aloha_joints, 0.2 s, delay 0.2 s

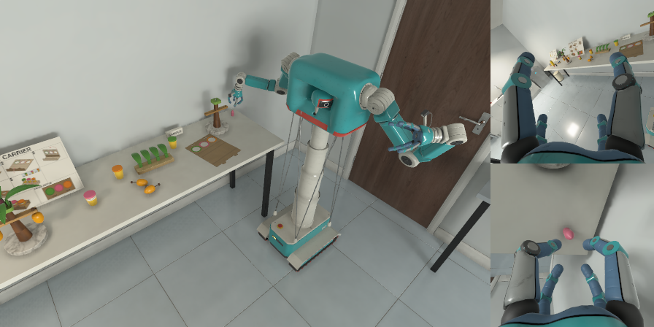R joints -27 30 52 92 31 -83 71, 74 -742 121, 5 -29 -96, -52 -83 22, 46, tips 0 -30 123, 30 0 123, 0 29 123, -30 0 123. L joints -19 35 80 124 -48 95 -110, 188 468 522, 72 -69 -14, -66 -73 21, 126, tips 0 73 123, 73 0 123, 0 -73 123, -73 0 123. Torso joints 625. Base. Camera 1258 841 1163, -49 -60 -64, -78 62 2
[-0.332, 0.615, 1.393, 2.167, -0.840, 1.654, -1.927, 1.00, 0.000, 0.073, 0.123, 0.073, 0.000, 0.123, 0.000, -0.073, 0.123, -0.073, 0.000, 0.123, -0.474, 0.518, 0.909, 1.612, 0.548, -1.451, 1.246, 0.36, 0.000, -0.030, 0.123, 0.030, 0.000, 0.123, 0.000, 0.029, 0.123, -0.030, 0.000, 0.123, 0.625, 0.000, 0.000, 0.000]

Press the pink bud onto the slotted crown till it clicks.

[-0.332, 0.615, 1.393, 2.168, -0.840, 1.654, -1.927, 1.00, 0.000, 0.073, 0.123, 0.073, 0.000, 0.123, 0.000, -0.073, 0.123, -0.073, 0.000, 0.123, -0.433, 0.497, 0.906, 1.505, 0.514, -1.374, 1.266, 0.37, 0.000, -0.030, 0.123, 0.030, 0.000, 0.123, 0.000, 0.030, 0.123, -0.029, 0.000, 0.123, 0.625, 0.000, 0.000, -0.001]
